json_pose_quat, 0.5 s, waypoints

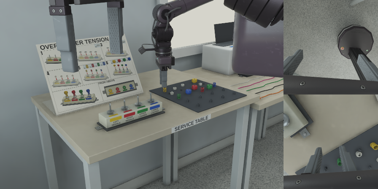R 463 -325 938, 0 0 -100, 53 -85 -1, 34. L 286 392 1221, 0 0 -100, 0 -100 0, 110. Base. Camera 37 742 1308, 42 -84 -34, -90 -43 -3
{"right": {"position": [0.463, -0.325, 0.938], "rotation": [0.002, -0.962, -0.274, 0.001], "gripper": 0.034}, "left": {"position": [0.286, 0.392, 1.221], "rotation": [0.001, 1.000, 0.000, -0.001], "gripper": 0.110}, "base": [0.000, 0.000, 0.000]}

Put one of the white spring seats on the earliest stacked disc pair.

{"right": {"position": [0.458, -0.414, 0.904], "rotation": [-0.002, -0.979, -0.205, 0.002]}, "left": {"rotation": [0.001, 1.000, 0.000, 0.000]}}
